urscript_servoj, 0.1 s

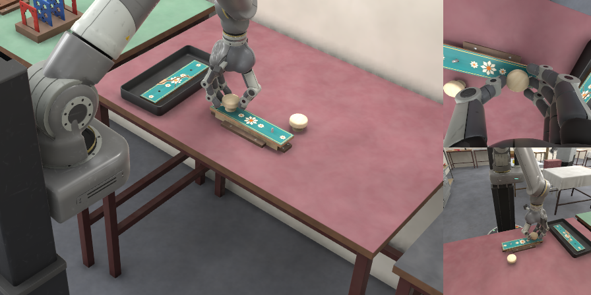R joints 2 48 14 94 -29 46 -97, 642 84 869, 0 0 -100, -26 97 0, 43, tips 0 -33 176, 30 27 177, 0 33 178, -30 27 177. Torso joints 809. Base. Camera -556 -960 1988, 58 52 -63, 69 -73 3
servoj([0.0352, 0.8424, 0.2441, 1.6406, -0.4984, 0.8083, -1.6876])
rq_move(184)
set_thumb([0.000, -0.033, 0.176])
set_index([0.030, 0.027, 0.177])
set_middle([0.000, 0.033, 0.178])
set_ring([-0.030, 0.027, 0.177])
set_torso([0.809])
set_base([0.000, 0.000, 0.0000])

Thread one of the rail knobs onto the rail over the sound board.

servoj([-0.0491, 0.8294, 0.1288, 1.6448, -0.3578, 0.7892, -1.2822])
rq_move(209)
set_thumb([0.000, -0.024, 0.174])
set_index([0.030, 0.025, 0.177])
set_middle([0.000, 0.026, 0.177])
set_ring([-0.030, 0.026, 0.177])
set_base([0.000, 0.000, 0.0002])
